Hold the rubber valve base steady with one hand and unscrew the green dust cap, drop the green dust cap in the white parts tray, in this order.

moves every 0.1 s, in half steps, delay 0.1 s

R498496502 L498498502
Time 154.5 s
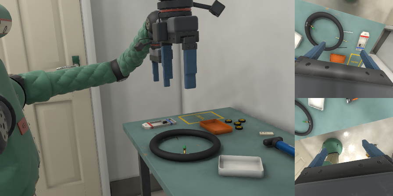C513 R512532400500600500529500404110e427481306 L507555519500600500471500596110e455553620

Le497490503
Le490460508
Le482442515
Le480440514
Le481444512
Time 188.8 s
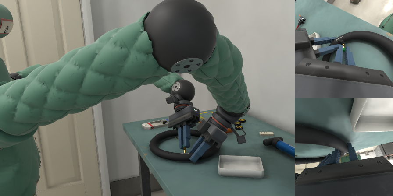C513 R525606465436576495507500400025e507505367 L522601475492571430426543552009e457532615

L497494503508422576500e501438476
L497494503507430567500
L497494503503458540500
L497494503501486515500
hold
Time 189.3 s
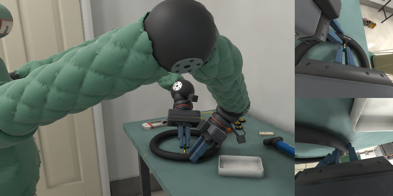C513 R525606465436577496507500400025e507505367 L522601475493571430401485495009e457515609

L497494503
L497494503498502498515
L497494503498500498509
hold
L498496502500502500500
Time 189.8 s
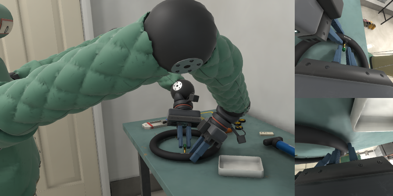C513 R525606464436577495507500400025e507505367 L522601475493571429401484494024e456515609

hold
hold
L496498501498508491500e506518501
L496498501496536464500
L498498500494564437500
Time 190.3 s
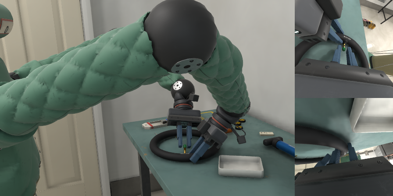C513 R525606464436577495507500400025e507505367 L522600475493570429401486497018e456515610

L500498502492576426500e509588523
L498498502490576424500
L496498499491578422500e507584516
L496498499492576424500
L498496498490578424500e506580508
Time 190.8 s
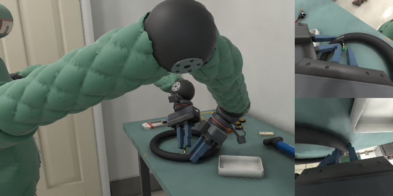C513 R525606465436577495507500400025e507505367 L522601475492571430433548556018e457534616

L498498500490576424500
L498500502491578422500
L498500502493578423500e504572501
L498498500493578423500
L497496497490578424500e503562497
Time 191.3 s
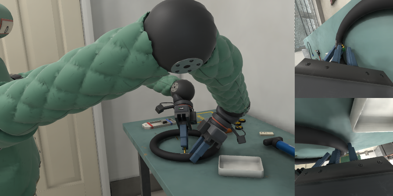C513 R525606464436577495507500400025e507505367 L522601475493571430529568567018e457552618

L496498499490578424500
L498496502492576424500e501558494
L498498502493578423500
L498498500491578422500e502552490
L498498500491578422500
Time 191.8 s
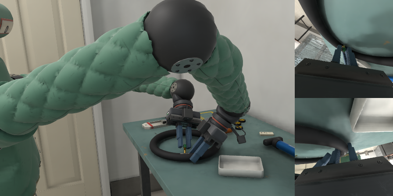C513 R525606464436577495507500400025e507505367 L522601475493572431599514505018e456568618

L498496500491578422500
L498498502493578423500e500548490
L498498502492578424500
L498496500490576424500e501540488
L498498500490576424500
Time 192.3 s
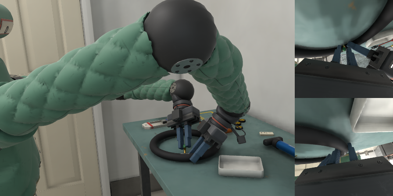C513 R525606464436577495507500400025e507505367 L522601475493571430569453445018e456578617

L498496502491578422500
L498496502492576424500e498540489
L498498500493578423500
L498496500493570431500
L496498501495542460500
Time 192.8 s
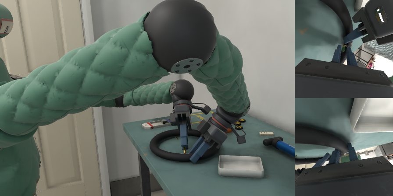C513 R525606464436577495507500400025e507505367 L522601475494571430473431433018e455587615

hold
hold
L498496500500500500482
Le503500497
hold
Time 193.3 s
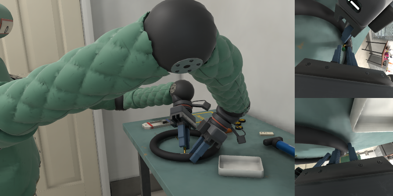C513 R525606464436577495507500400025e507505367 L522601475493571430449437441018e455590614

L498496502
hold
L498496502502478519500
L498496500505448550500e501488504
L498496500507428571500
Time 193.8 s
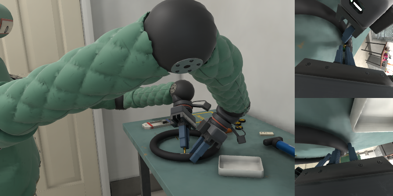C513 R525606464436577495507500400025e507505367 L522601475493571430457435438009e455588614

L498496502508424574500e503474507
L498496502508422576500
L498496502508422576500e503474505
L498496502507422577500
L498496502508422576500e503468505
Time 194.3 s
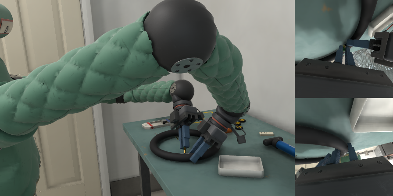C513 R525606464436577495507500400025e507505368 L522601475494571430553443437009e456579616

L498496502508422576500
L498496502508420576500e503466503
L498496502507420577500
L498496502508422576500e504466501
L498496502508422576500
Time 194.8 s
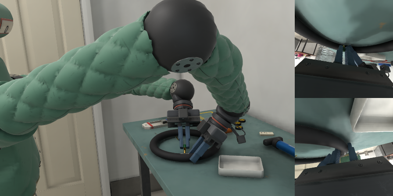C513 R525606464436577495507500400025e507504368 L522601475493572431600507497009e456569618

L498496502507422577500e504462499
L496496501507422577500
L496496501508424576500e505456497
L496496501508424574500
L498494502508424576500
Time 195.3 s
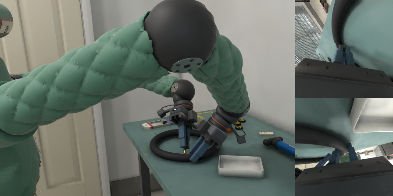C513 R525606464436577495507500400025e507505367 L522601475492571430548564560009e457555618

L498494502507422577500e504452493
L498494502508422576500
L497494503508422576500
L497494503508422576500e503448486
L497494503508422576500
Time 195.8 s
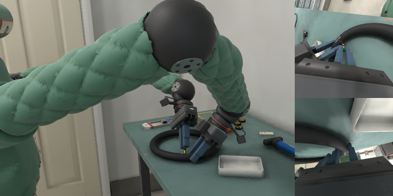C513 R525606464436577495507500400025e507505367 L522601475492571430450558564009e457539617

L497492503507422577500e502438480
L497492503508424576500
L497492503508424576500
L497494503506444555500
L497494503503474525500
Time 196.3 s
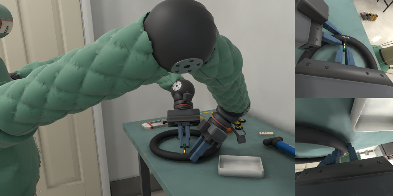C513 R525606465436576496507500400025e507505367 L522601475493570429400490500009e457517610

L497494503501494506500
hold
L497494503498502500514
L498494502498502498509
hold
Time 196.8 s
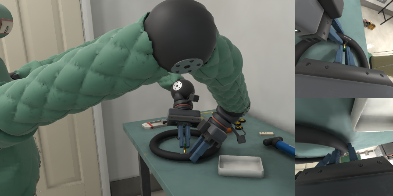C513 R525606465436576496507500400025e507505367 L522601475493570429402484494009e457517610

hold
hold
L498498502500500500500
hold
L498496502499520479500e507530504
